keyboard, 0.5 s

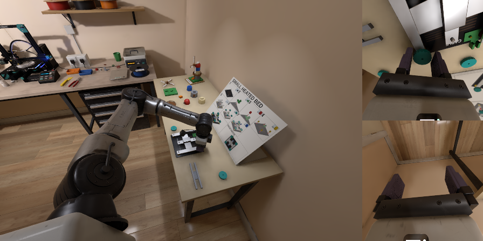R 218 523 -141, 0 100 0, -30 0 95, 94. L 107 620 433, 0 100 0, 27 0 96, 44. Base. Head 73 45. Camera 1461, 0 70 71, 100 0 0

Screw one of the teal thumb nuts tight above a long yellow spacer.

L> q59
